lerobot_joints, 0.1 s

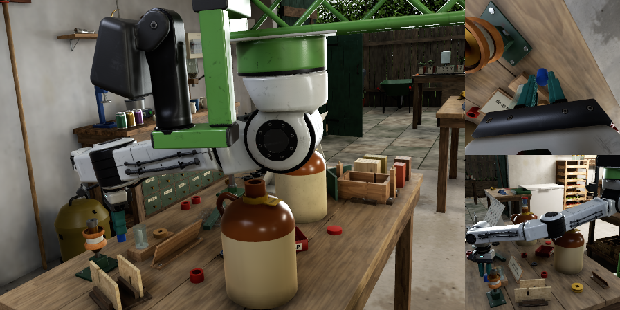R joints 6 79 91 44 -83 -82 88, 872 -348 77, 0 0 -100, 66 -75 0, 25. Torso joints 379. Base. Camera 251 664 551, 24 -94 -24, -97 -23 -8
{"j1.pos": 6.4, "j2.pos": 79.4, "j3.pos": 90.5, "j4.pos": 44.0, "j5.pos": -82.9, "j6.pos": -82.0, "j7.pos": 87.8, "grip.pos": 26, "t1.pos": 379.4, "forward.pos": 0.0, "left.pos": 0.0, "turn_left.pos": 0.0}

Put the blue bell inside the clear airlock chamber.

{"j1.pos": 4.3, "j2.pos": 83.4, "j3.pos": 90.5, "j4.pos": 49.2, "j5.pos": -85.3, "j6.pos": -85.5, "j7.pos": 85.0, "grip.pos": 19, "t1.pos": 379.3, "forward.pos": 0.3, "left.pos": 0.1, "turn_left.pos": 0.0}
